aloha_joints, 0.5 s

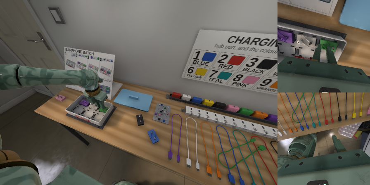R joints 121 107 -96 135 139 -127 73, 304 -439 931, 1 0 -100, 0 -100 0, 56. L joints 115 72 -120 117 108 -85 69, 439 359 806, 0 1 -100, 0 -100 -1, 18. Torso joints 224. Base. Camera 194 28 1260, 67 24 -70, 34 -94 0
[2.002, 1.248, -2.098, 2.035, 1.893, -1.476, 1.211, 0.17, 2.118, 1.875, -1.671, 2.363, 2.423, -2.209, 1.281, 0.51, 0.224, 0.000, 0.000, 0.000]

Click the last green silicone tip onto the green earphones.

[2.065, 1.108, -2.046, 2.043, 2.017, -1.556, 1.364, 0.17, 2.118, 1.875, -1.671, 2.362, 2.423, -2.209, 1.281, 0.51, 0.224, 0.000, 0.000, 0.000]
